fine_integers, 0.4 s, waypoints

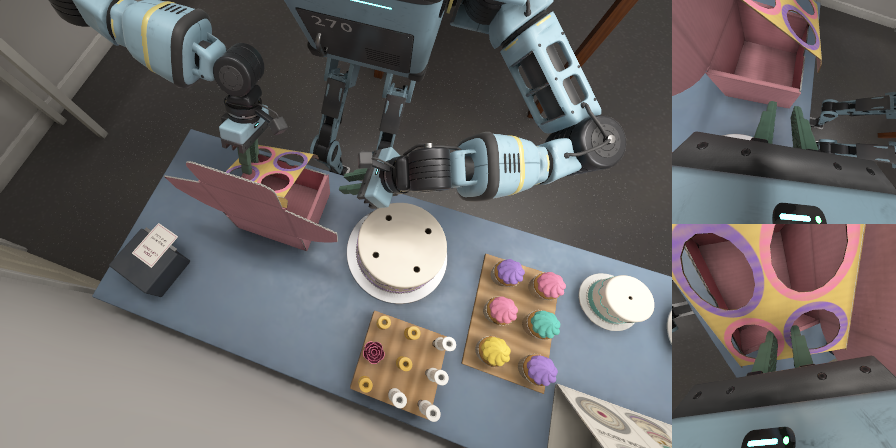R 451 -127 176, 39 1 -92, 92 -1 39, 20. L 418 91 162, -1 -71 -71, -100 1 0, 22. Base. Camera 732 191 819, -31 -13 -94, -33 94 -2
45105,-12681,17607,20079,19969,4179,1978,41794,9110,16175,17479,-17664,7243,2175,0,0,0

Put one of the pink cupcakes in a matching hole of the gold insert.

45948,-10484,17811,19394,19142,3812,1446,41841,9240,16092,17574,-17653,7173,2175,11,-3,-1
